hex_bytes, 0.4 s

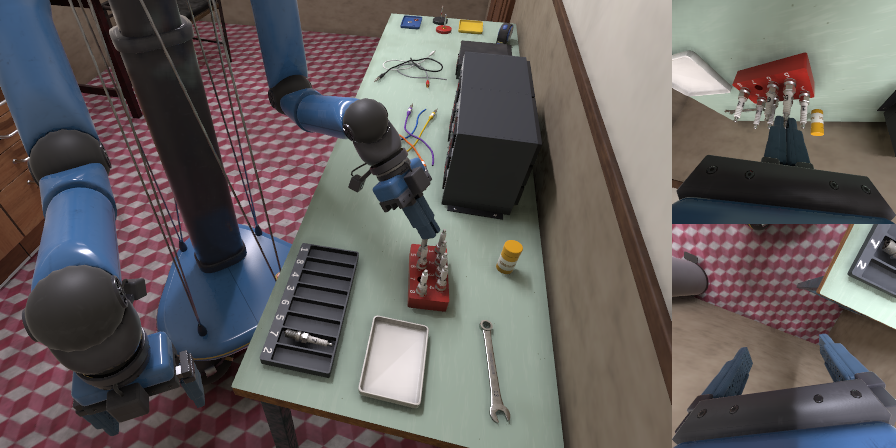R -232 544 210, 0 100 0, 95 0 33, 94. L 163 557 528, 52 74 -42, 63 0 78, 5. Camera 662, -1 72 70, 100 1 0

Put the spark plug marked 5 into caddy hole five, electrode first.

80080180080080080000080A8058097FD7EF7FFDD0
